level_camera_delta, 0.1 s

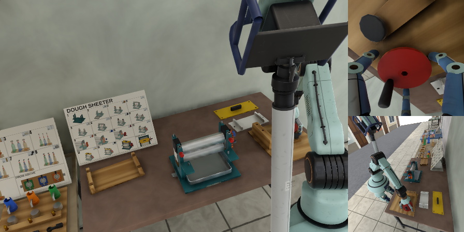R 507 945 1179, 3 99 12, -72 -6 69, 121, tips 0 -71 146, 53 31 146, -62 37 147. Base. Camera 978, -5 57 82, 100 10 0

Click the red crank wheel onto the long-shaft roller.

R499482498500500500501t500499500i500500500m499501500
